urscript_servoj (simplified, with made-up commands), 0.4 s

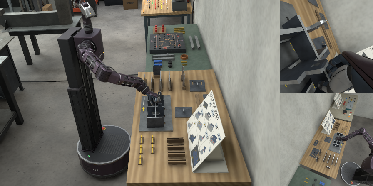R joints 84 49 -118 94 25 -44 60, 577 -257 88, 18 -35 -92, 94 33 6, 11, tips 13 27 103, 19 51 105, 5 50 105, -8 33 52, -17 32 46. Torso joints 770. Base. Camera 935 -1778 1246, -24 79 -56, 97 24 -7
servoj([1.4633, 0.8591, -2.0589, 1.6381, 0.4390, -0.7629, 1.0442])
rq_move(221)
set_thumb([0.013, 0.027, 0.103])
set_index([0.019, 0.051, 0.105])
set_middle([0.005, 0.050, 0.105])
set_ring([-0.008, 0.033, 0.052])
set_little([-0.017, 0.032, 0.046])
set_torso([0.770])
set_base([0.000, 0.000, 0.0000])

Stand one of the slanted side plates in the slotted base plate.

servoj([1.5832, 0.8842, -2.0862, 1.7351, 0.5411, -0.8131, 1.0022])
rq_move(185)
set_thumb([0.013, 0.022, 0.104])
set_index([0.020, 0.057, 0.105])
set_middle([0.005, 0.057, 0.105])
set_ring([-0.009, 0.033, 0.055])
set_little([-0.017, 0.033, 0.049])
set_torso([0.772])
set_base([0.000, 0.000, -0.0001])
